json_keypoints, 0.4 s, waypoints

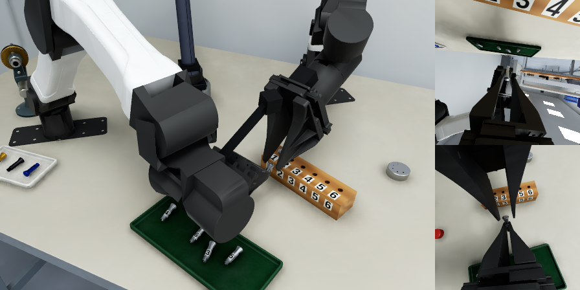R 392 42 96, -33 62 -71, 88 48 1, 7. L 382 64 110, 42 -76 -49, 88 47 2, 24. Camera 787 -128 477, -77 19 -61, 24 97 1
{"right": {"points": [431.8, -32.5, 181.0, 380.7, 36.0, 95.8, 404.1, 48.8, 96.2]}, "left": {"points": [331.5, 156.1, 168.6, 401.3, 74.7, 110.4, 362.9, 54.1, 109.4]}}

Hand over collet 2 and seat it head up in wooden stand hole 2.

{"right": {"points": [432.0, -32.5, 181.0, 383.8, 37.7, 95.8, 401.4, 47.2, 96.1]}, "left": {"points": [330.7, 154.9, 167.5, 390.8, 68.4, 109.1, 371.7, 58.1, 108.6]}}
